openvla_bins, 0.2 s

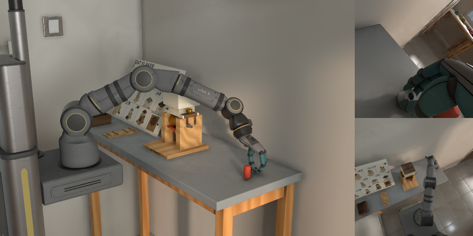R 263 169 1531, 1 96 28, 63 21 -75, 12, tips 13 27 104, 21 50 105, 5 52 105. Base. Camera 610, -1 -96 -28

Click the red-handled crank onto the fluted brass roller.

128 128 128 128 128 128 1 128 128 128 128 128 128 128 128 128 128 128 128
